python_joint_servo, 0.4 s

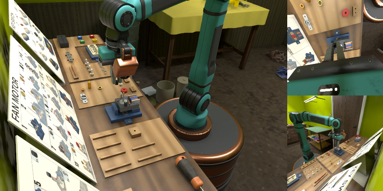R joints -9 -4 103 0 81 -71, 606 88 117, 0 -1 -100, -98 17 0, 11. Camera 964 728 565, -49 -66 -57, -82 56 7
arm.servo_j([-0.163, -0.074, 1.796, -0.008, 1.417, -1.231])
arm.gripper.move(0.011)

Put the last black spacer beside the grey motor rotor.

arm.servo_j([-0.200, -0.075, 1.832, 0.000, 1.384, -1.195])
arm.gripper.move(0.008)
